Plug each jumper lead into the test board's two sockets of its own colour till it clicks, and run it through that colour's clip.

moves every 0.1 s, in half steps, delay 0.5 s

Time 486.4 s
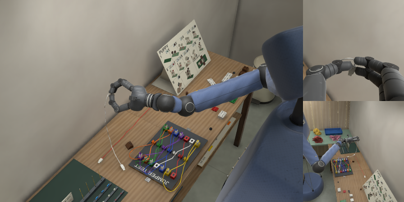C544 R458773534408512538520432571005t500485658i515510657m485515661e635767557

R591576422488514508500e551578413
R581584435487514510500e551568415
R569598448487516510500e546558422
R550614467486516511500e531548431
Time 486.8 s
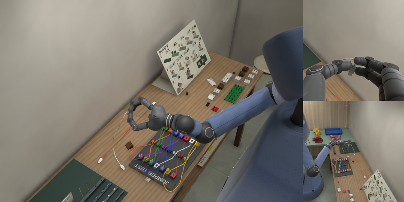C544 R478785518411512543528440575005t500485658i515510657m485515661e645783543

R533622484486516511500e520540441
R524624491486516511500e511538446
R522616494486514511500
R514594493490510507500e520534441
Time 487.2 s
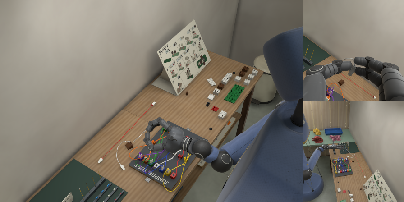C544 R496804504414512550538450577005t500485658i515510657m485515661e655798526

R508568497e522526451
R503536497498502499500
R501510498
R498500499500500500500
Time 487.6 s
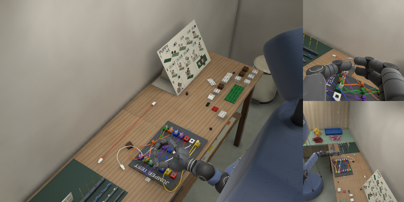C544 R502830503419510558551462577005t500485658i515510657m485515661e658806513

hold
R501496498
hold
hold
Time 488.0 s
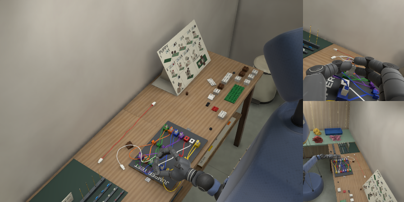C544 R503840503420510560553464577005t500485658i515510657m485515661e661810506

hold
hold
hold
R501504498t500511494i500495499m500488495
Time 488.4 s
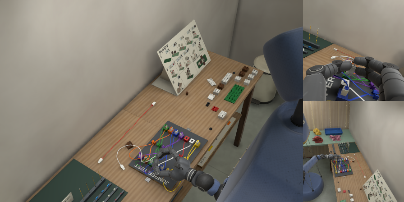C544 R503840503420510560553464577005t500485658i515510657m485515661e661810506

R501510498t500517489i500491495m500483491
R499518497t500518488i500490495m500481490
R498522499t500519488i500492496m500479489
R498524499
R499522497t500518488i500495499
R499514497i500495498m500479489
hold
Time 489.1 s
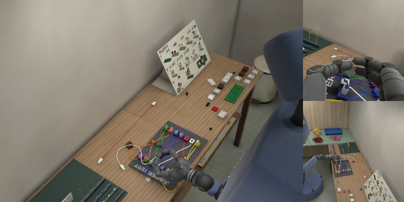C544 R503842503420510560553464577000t500488658i515505655m485514660e661810506

Rt500518487i500495497m500478489
hold
hold
R501498498501494498500
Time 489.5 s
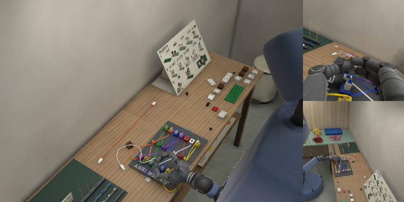C544 R502847503420510560553464577000t500489659i515502655m485514661e660811505

R502498496500486496500
R501498498500482496500e520460555
R500500500502480496500
R501500498502480496500
R501498498503480497500
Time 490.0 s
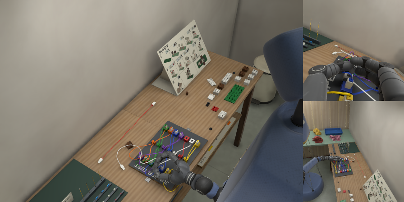C544 R502847503420510559553464577000t500489659i515501655m485514661e661810506

R501500498503480499500
R501500498503480499500
R499500497504480500500
R501498498504484502500
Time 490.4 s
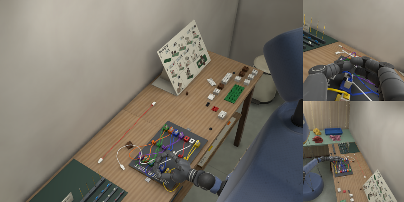C544 R502848503413512549541462583000t500489659i515501655m485514661e664803516

R501498498502490501500
hold
hold
hold
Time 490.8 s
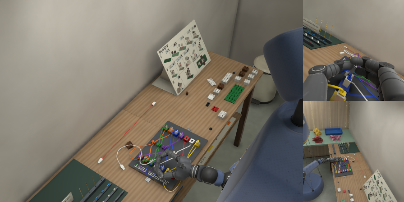C544 R502848502408512536529460587000t500489659i515501655m485514661e667795523

R501500498
hold
R501502498
R499502497
